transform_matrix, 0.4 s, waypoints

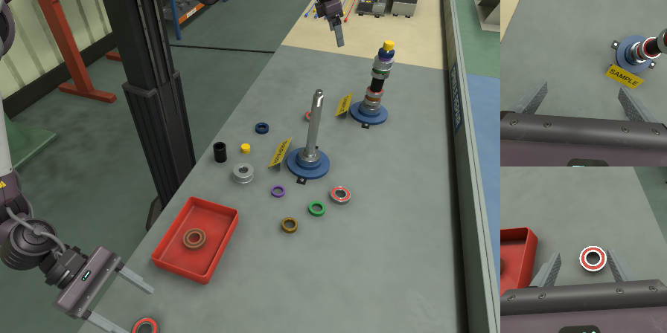R 346 -591 879, 76 12 -64, 15 -99 -1, 71. L 380 363 1021, 30 17 -94, 50 -87 0, 110. Base. Camera 648 -691 1477, -35 61 -71, 88 48 -1
right matrix: 0.637 0.150 0.757 0.346 0.088 -0.989 0.122 -0.591 0.766 -0.011 -0.642 0.879; gripper: 0.071
left matrix: 0.814 0.499 0.297 0.380 0.468 -0.867 0.173 0.363 0.344 -0.002 -0.939 1.021; gripper: 0.110
base: 0.000 0.000 0.000

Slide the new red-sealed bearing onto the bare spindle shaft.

right matrix: 0.637 0.139 0.758 0.347 0.087 -0.990 0.108 -0.611 0.766 -0.002 -0.643 0.874
left matrix: 0.814 0.500 0.296 0.380 0.469 -0.866 0.171 0.363 0.342 0.000 -0.940 1.021
